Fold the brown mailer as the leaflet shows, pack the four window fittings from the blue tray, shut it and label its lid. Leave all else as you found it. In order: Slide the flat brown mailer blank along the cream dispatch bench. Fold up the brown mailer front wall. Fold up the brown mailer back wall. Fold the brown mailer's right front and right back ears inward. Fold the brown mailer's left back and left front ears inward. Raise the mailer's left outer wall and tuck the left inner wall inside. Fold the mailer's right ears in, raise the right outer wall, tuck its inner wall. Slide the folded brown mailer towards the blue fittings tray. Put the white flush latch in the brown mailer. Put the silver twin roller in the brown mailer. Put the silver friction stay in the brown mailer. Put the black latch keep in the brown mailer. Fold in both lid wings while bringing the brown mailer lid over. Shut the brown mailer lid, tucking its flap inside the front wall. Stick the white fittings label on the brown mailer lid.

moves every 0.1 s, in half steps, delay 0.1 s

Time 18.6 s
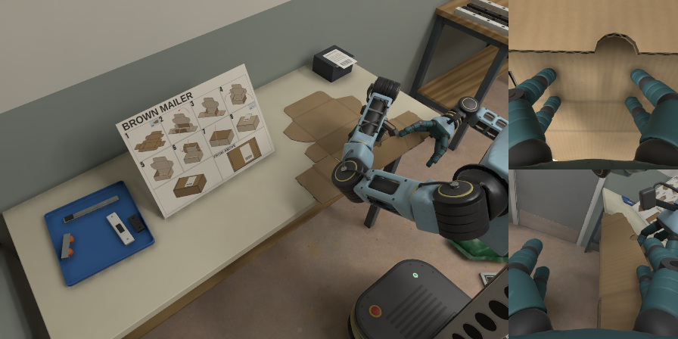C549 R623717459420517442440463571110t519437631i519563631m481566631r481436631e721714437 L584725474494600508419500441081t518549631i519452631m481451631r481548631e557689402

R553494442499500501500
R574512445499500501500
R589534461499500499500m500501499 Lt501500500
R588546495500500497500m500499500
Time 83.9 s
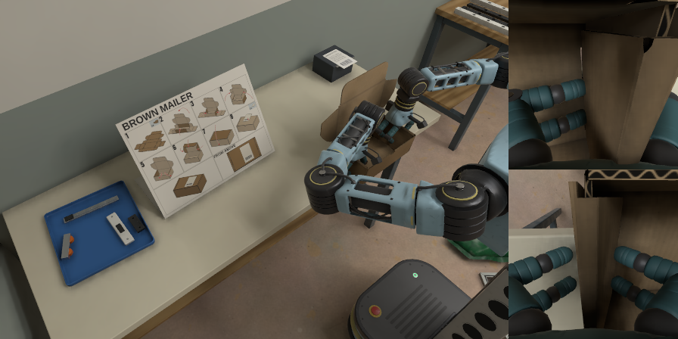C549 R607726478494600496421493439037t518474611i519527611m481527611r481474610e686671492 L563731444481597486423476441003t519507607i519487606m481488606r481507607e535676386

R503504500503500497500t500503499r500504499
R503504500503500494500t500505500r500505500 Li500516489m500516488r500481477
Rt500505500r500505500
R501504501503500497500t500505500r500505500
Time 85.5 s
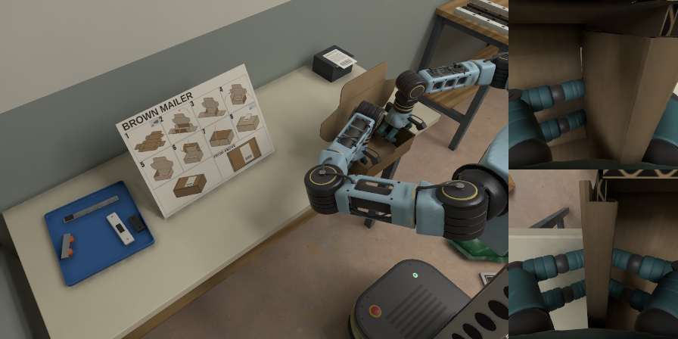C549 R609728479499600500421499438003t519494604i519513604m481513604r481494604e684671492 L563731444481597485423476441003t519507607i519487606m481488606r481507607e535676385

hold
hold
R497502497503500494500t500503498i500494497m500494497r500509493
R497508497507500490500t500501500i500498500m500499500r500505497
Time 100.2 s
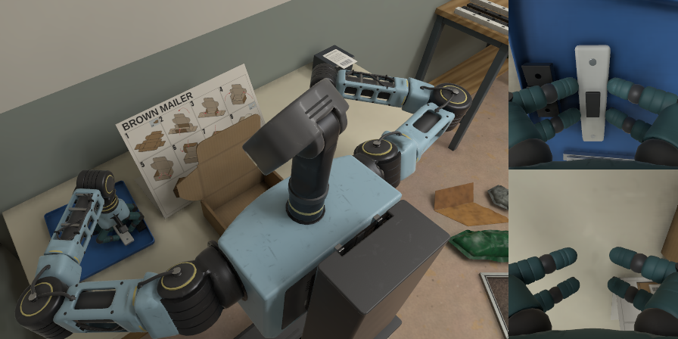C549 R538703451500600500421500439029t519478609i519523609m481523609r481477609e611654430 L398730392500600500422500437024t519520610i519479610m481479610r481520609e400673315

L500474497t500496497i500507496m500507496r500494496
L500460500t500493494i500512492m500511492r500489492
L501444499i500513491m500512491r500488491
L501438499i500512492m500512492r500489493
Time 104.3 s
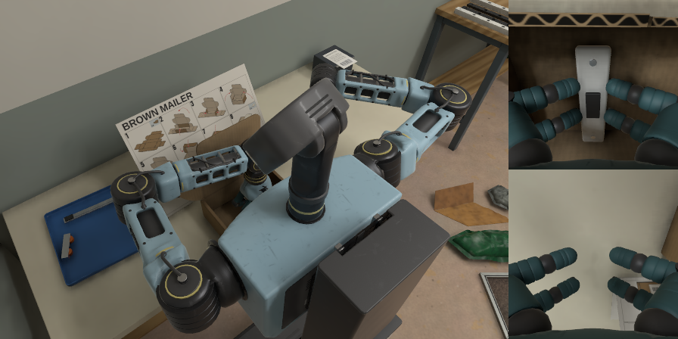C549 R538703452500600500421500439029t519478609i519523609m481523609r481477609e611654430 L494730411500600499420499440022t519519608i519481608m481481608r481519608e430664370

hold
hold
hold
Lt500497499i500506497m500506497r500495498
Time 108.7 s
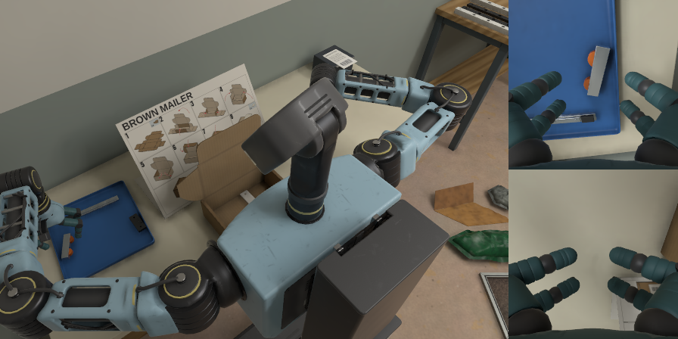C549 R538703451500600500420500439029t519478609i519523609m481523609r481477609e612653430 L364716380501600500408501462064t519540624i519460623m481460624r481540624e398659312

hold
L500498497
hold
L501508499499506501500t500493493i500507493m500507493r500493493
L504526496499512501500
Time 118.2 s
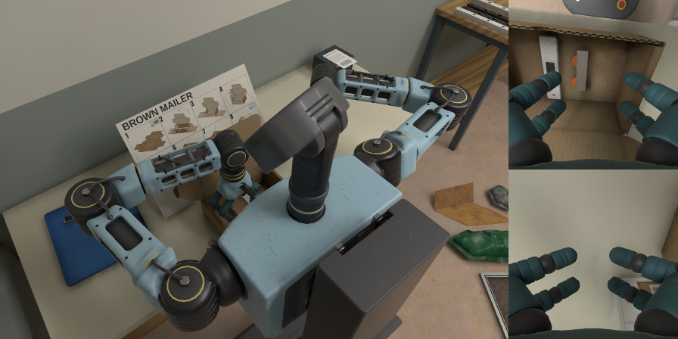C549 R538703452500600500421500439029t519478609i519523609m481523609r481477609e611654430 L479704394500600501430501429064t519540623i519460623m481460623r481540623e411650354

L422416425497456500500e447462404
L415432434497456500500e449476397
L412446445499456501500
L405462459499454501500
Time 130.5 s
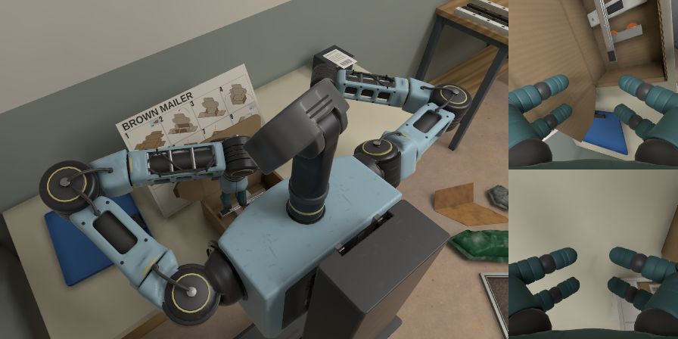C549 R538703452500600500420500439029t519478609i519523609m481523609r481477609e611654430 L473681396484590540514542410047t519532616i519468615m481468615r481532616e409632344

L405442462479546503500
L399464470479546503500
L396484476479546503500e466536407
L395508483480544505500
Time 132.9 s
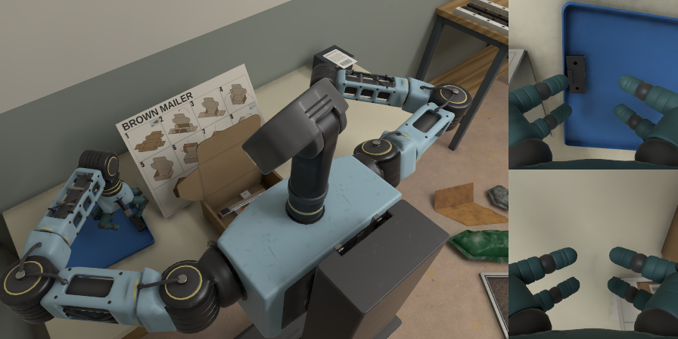C549 R538703451500600500420500439029t519478609i519523609m481523609r481477609e611654430 L404718394500600500422500437047t519532616i519468615m481468615r481532616e398659318

L501550499
L501546499
L502536496
L500524497
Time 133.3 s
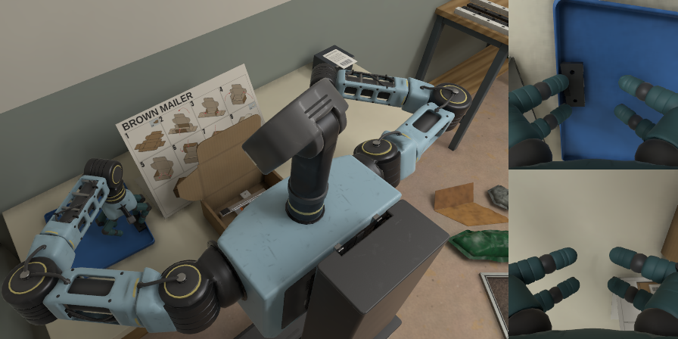C549 R538703452500600500420500439029t519478609i519523609m481523609r481477609e611654430 L405726394500600499422500438047t519532616i519468615m481468615r481532616e398662319

L500514497
hold
L499506496
L493504493i500499501m500499501
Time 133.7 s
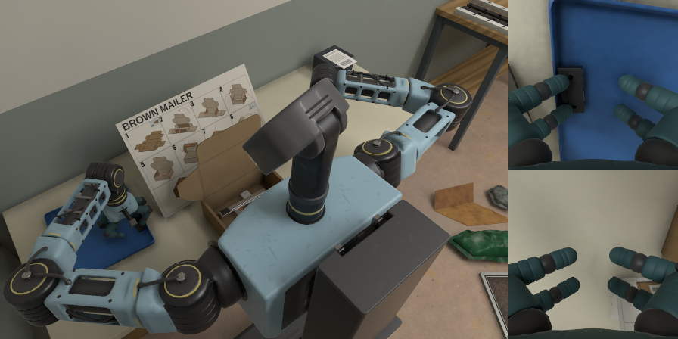C549 R538703451500600500420500439029t519478609i519523609m481523609r481477609e611653430 L405727394500600500422500438047t519532616i519469615m481469615r481532616e398662319

L486504488
L482504484i500498501
L481504482m500498501
L482504484
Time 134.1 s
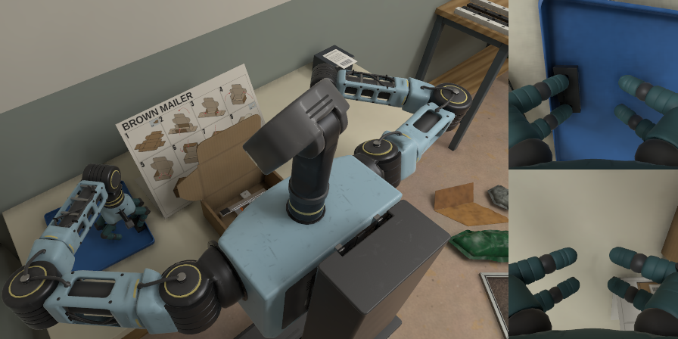C549 R538703451500600500420500439029t519478609i519523609m481523609r481477609e611654430 L402727393501600500422501438047t519532616i519468615m481469615r481532616e398662317

L485504487
L491500490i500498501m500498501
L495494494
L500490497
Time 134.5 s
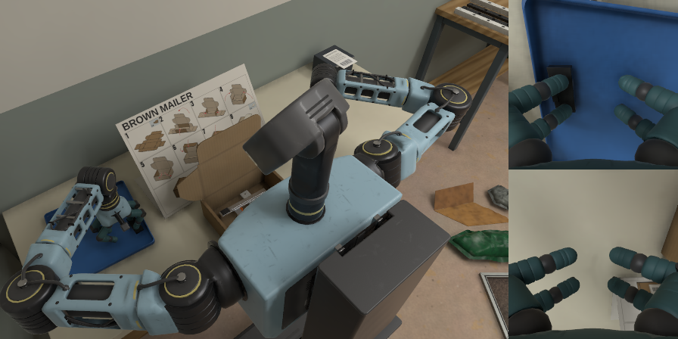C549 R538703451500600500420500439029t519478609i519523609m481523609r481477609e611654430 L400727391501600500422500438048t519532616i519468616m481468616r481532616e398662315

L504484502m500498501
L511484506i500501500m500499500
L517488509m500501500
L521494514
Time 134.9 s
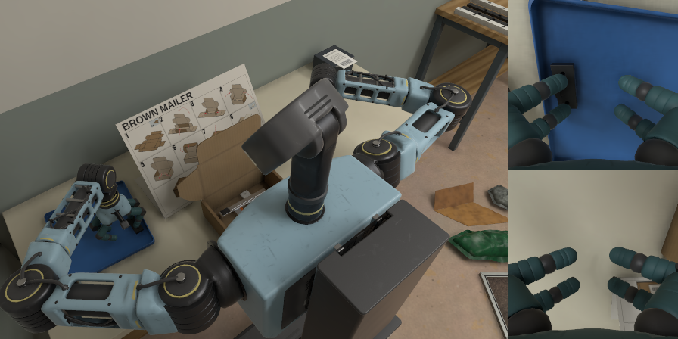C549 R538703451500600500421500439029t519478609i519523609m481523609r481477609e611654430 L402725392500600500422500438048t519532616i519467616m481467616r481532616e398661316

L521496514
L514498509
hold
hold
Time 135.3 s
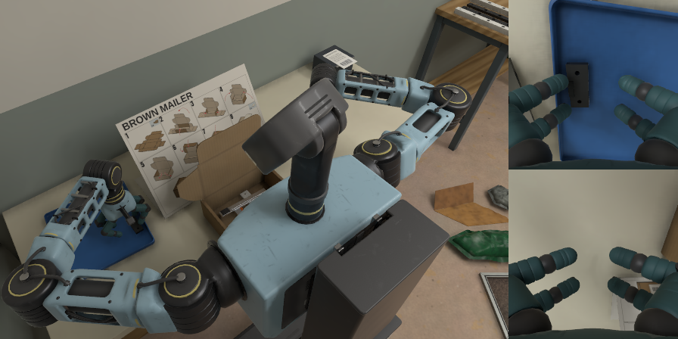C549 R538703452500600500421500439029t519478609i519523609m481523609r481477609e611654430 L404724394500600499422500438048t519532616i519468616m481468616r481532616e398662318

hold
L503508500
L503516500
L503520500
L501516499e500498503
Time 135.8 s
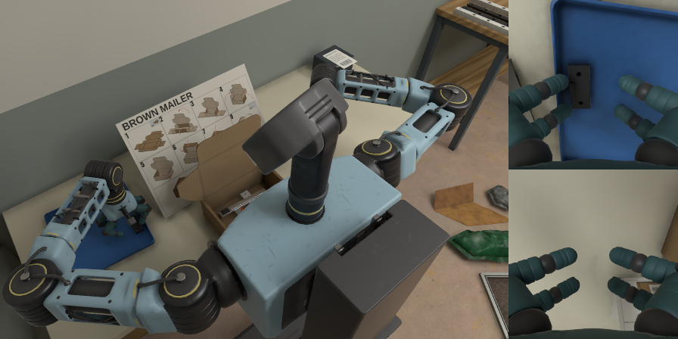C549 R538703451500600500420500439029t519478609i519523609m481523609r481477609e611654430 L404726394500600499422500438048t519532616i519468616m481468616r481532616e398662319

L500510497
L496504496
L492502491i500499500
L486500488
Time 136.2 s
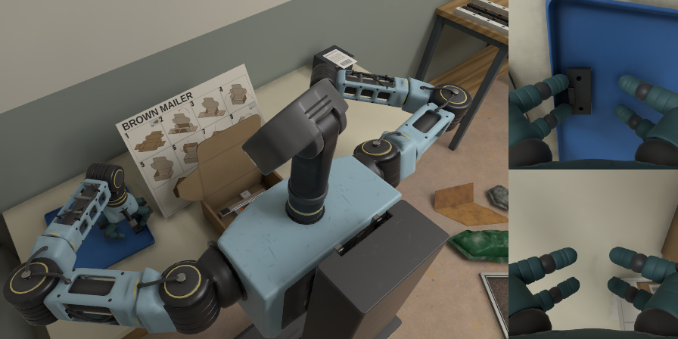C549 R538703451500600500420500439029t519478609i519523609m481523609r481477609e611654430 L404728394500600500422500438047t519532616i519468616m481468616r481532616e398662319

L484500485
L485500487
L489500488
L495500494
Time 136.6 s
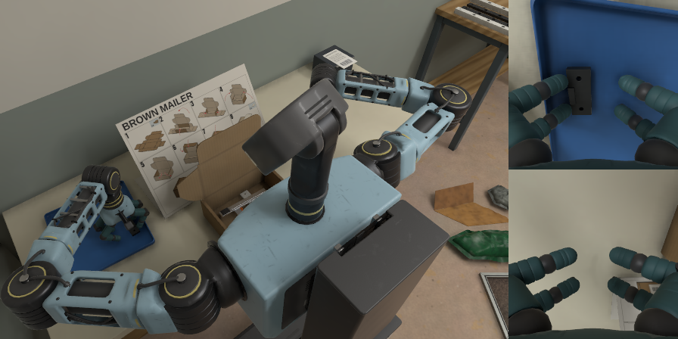C549 R538703451500600500420500439029t519478609i519523609m481523609r481477609e611654430 L402728392500600500422500438048t519532616i519468616m481468616r481532616e398662316

L503500500
L510502505
L510506505
L508508503
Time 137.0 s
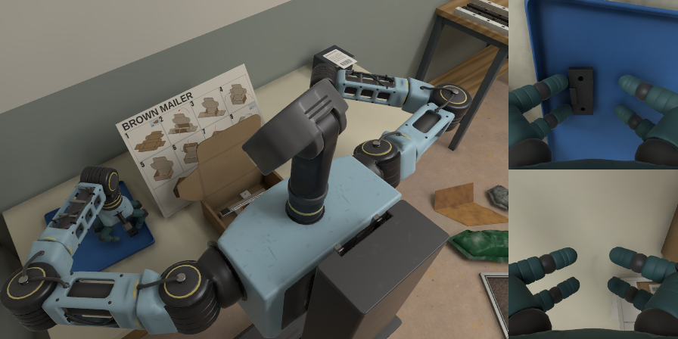C549 R538703451500600500420500439029t519478609i519523609m481523609r481477609e611654430 L402728393500600500422500438048t519532616i519468616m481468616r481532616e398662317

hold
hold
Lm500499500
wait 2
L501506499500498500500t500495496i500505496m500504496r500495496
L504510502500496500500
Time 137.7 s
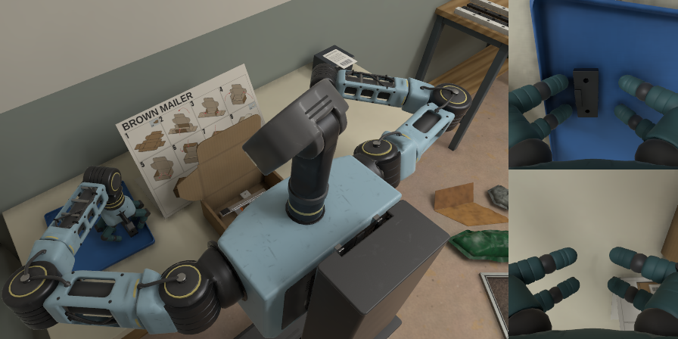C549 R538703451500600500420500439029t519478609i519523609m481523609r481477609e611654430 L403729393500600500422500438048t519532616i519468616m481469615r481532615e398662317

L506512503i500505496m500504496
L507510505500496500500t500497497i500503497m500503497r500497497
Li500503498m500503498r500497498
Lt500497498i500503498m500503498r500497498
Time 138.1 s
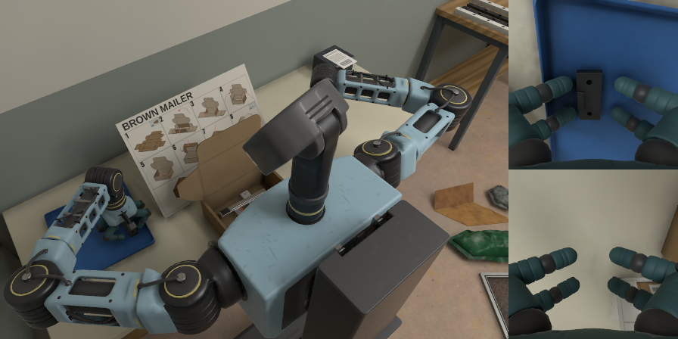C549 R538703451500600500421500439029t519478609i519523609m481523609r481477609e611654430 L404730394500600500423500436036t519526610i519474610m481474610r481526610e398663319

L501506499t500496499i500504499m500504499r500496499
Lt500496499i500504499m500504499r500496499
Lt500495500i500505500m500505500r500495500
Lt500495500i500505500m500505500r500495500
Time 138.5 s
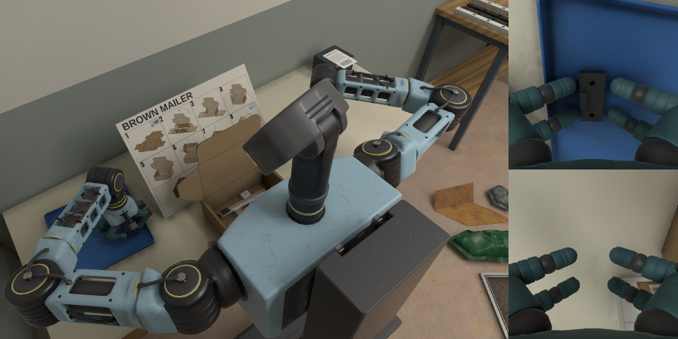C549 R538703451500600500421500439029t519478609i519523609m481523609r481477609e611654430 L404730394500600500423500436028t519522609i519478609m481478609r481523609e398663319

Lt500495500i500505500m500505500r500495500
Lt500495500i500505500m500505500r500495500
L501498499t500499500i500501500m500501500r500499500
L500496497t500497498i500505497m500504497r500496497
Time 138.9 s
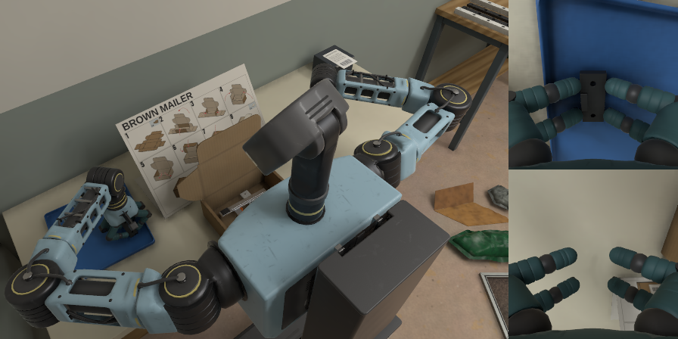C549 R538703451500600500420500439029t519478609i519523609m481523609r481477609e611654430 L404730394500600500423500436020t519518609i519481609m481482609r481518609e398663319

L500492497t500495496i500510494m500509494r500491494
L500484497t500492495i500512492m500512492r500488492
L501474499t500493495r500489493
L501466499t500495497i500508496m500508496r500492496
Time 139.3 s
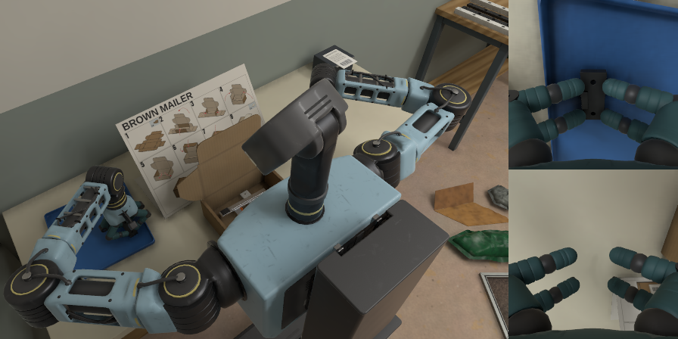C549 R538703451500600500420500439029t519478609i519523609m481523609r481477609e611654430 L404729394500600500423500436013t519515607i519485607m481485607r481515607e398662318

L501452499t500494497
L501442499i500509495m500509495r500491495
L501454499
L501472499
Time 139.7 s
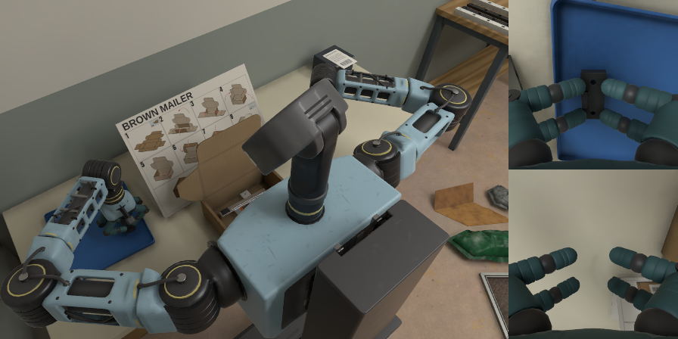C549 R538703451500600500420500439029t519478609i519523609m481523609r481477609e611654430 L404721394500600500423500436013t519515607i519485608m481485608r481515607e398660318

hold
L499496499
hold
hold
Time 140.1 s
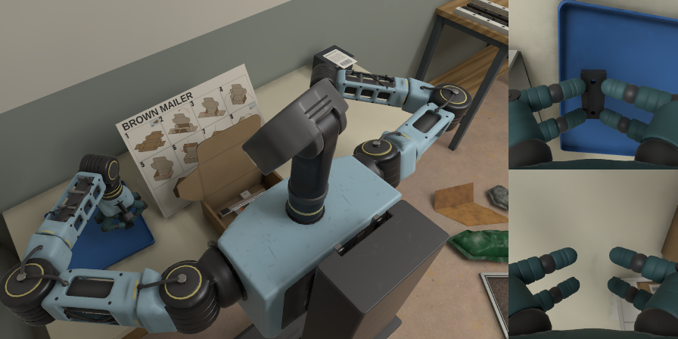C549 R538703452500600500420500439029t519478609i519523609m481523609r481477609e611654430 L404719394500600500423500436013t519515608i519485608m481485608r481515607e398660318

L517478489
L535454479
L558426466
L574408459e497466476
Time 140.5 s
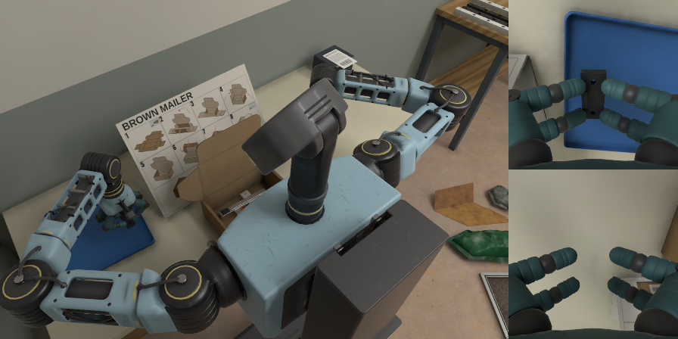C549 R538703452500600500420500439029t519478609i519523609m481523609r481477609e611654430 L408714391500600500423500436013t519515608i519485608m481485608r481515607e398658315

L585396457
L592394459
L601398465499502499500
L606406473
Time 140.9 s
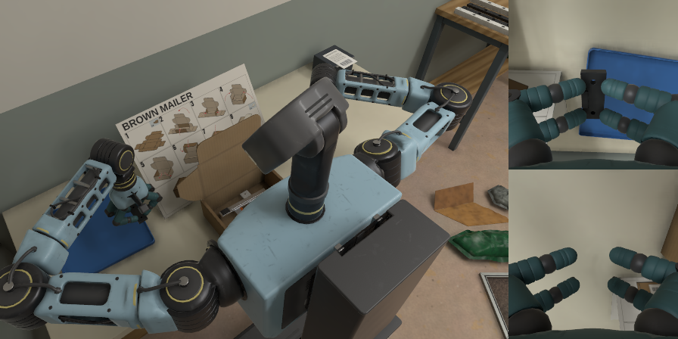C549 R538703451500600500420500439029t519478609i519523609m481523609r481477609e611653430 L423697385499600501423500436013t519515608i519485608m481485608r481515607e397652313

L607424483
L607442492499502499500e509466557
L605466502499504499500e511470566
L606488509
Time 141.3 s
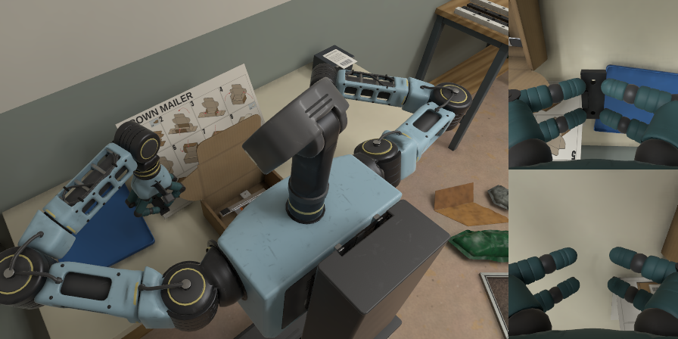C549 R538703451500600500421500439029t519478609i519523609m481523609r481477609e611654430 L440686384499600500422500437013t519515608i519485608m481485608r481515607e398647321

L604510513
L604526516
L607544521500502497500
L611556526
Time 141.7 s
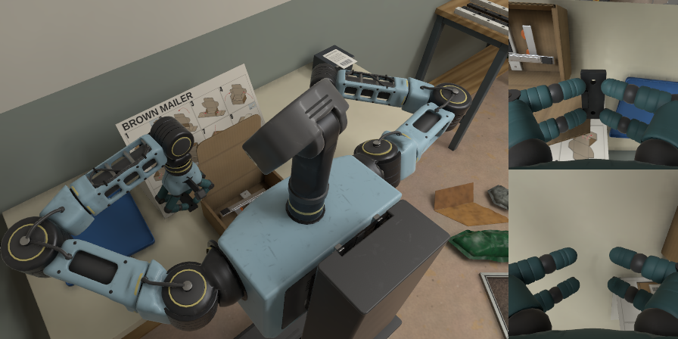C549 R538703452500600500421500439029t519478609i519523609m481523609r481477609e611654430 L457689386499600500422499438013t519515608i519485608m481485608r481515607e402645335

L616566532500504497500
L616568535e556516606
L609566539
L600560544501502499500
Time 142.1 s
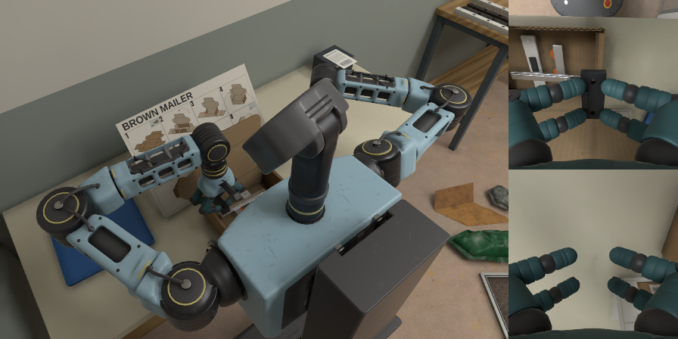C549 R538703452500600500420500439029t519478609i519523609m481523609r481477609e611654430 L475700392500600499421499439013t519515608i519485608m481485608r481515607e410648352

L597556555
L598558565
L588568566
L574578557
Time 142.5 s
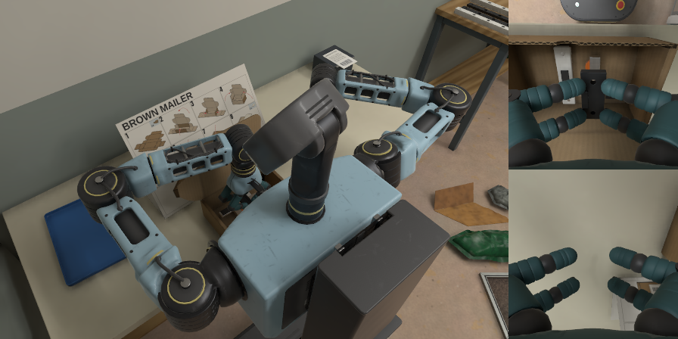C549 R538703452500600500420500439029t519478609i519523609m481523609r481477609e611654430 L492711404499600499420499439013t519515608i519485608m481485608r481515607e424652367

L547582536
L523580517e526534517
L507568505
L501552499
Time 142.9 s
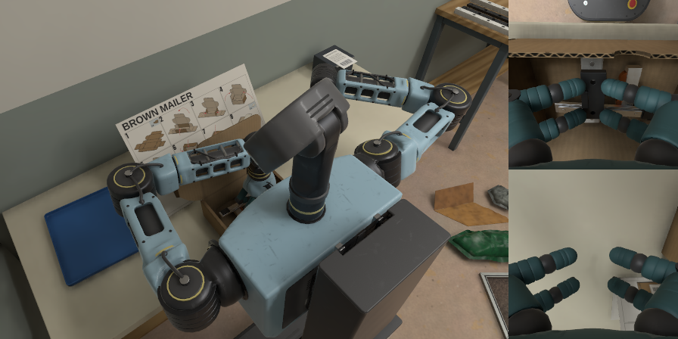C549 R538703452500600500421500439029t519478609i519523609m481523609r481477609e611654430 L496724407500600499420499439013t519515608i519485608m481485608r481515607e430658371

L501530499
L501514499
Li500510493m500510493r500491495
hold
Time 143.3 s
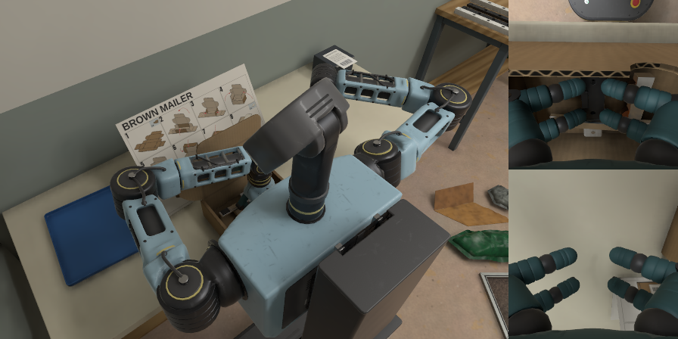C549 R538703452500600500420500439029t519478609i519523609m481523609r481477609e611654430 L497726407500600500420500439013t519515608i519485608m481485608r481515607e430660371

hold
Lt500496497i500507495m500507495r500493496
L499496499t500498499i500503498m500502498r500498498
Lt500501500i500499500m500499500r500501500
L500492497t500503500i500496500m500496500r500503500
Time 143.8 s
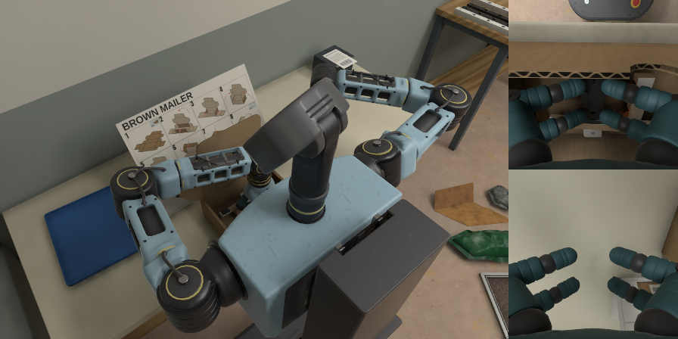C549 R538703452500600500420500439029t519478609i519523609m481523609r481477609e611654430 L496726407500600500420500439013t519515608i519485608m481485608r481515608e430660371

L500474497t500506500i500494500m500494500r500506500
L496450496500504500500t500508501i500492501m500492501r500508501
L478432485503514500500
L459428470506524500500i500495501m500496501
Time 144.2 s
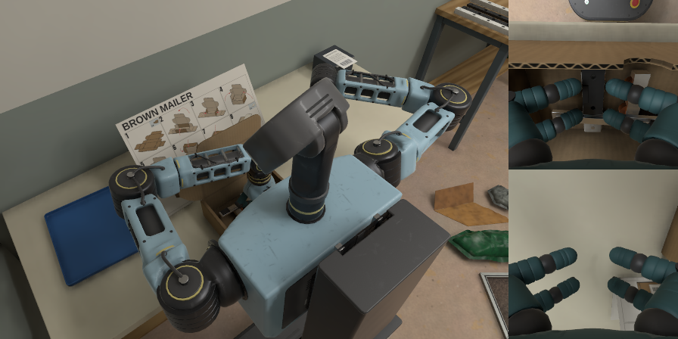C549 R538703452500600500421500439029t519478609i519523609m481523609r481477609e611654430 L496721407500600500420500440026t519521608i519479608m481479608r481521608e429657370

L441438459507532499500
L433450453507536499500m500498501
L428458452506538500500r500501501
L427460450506540500500e434476428
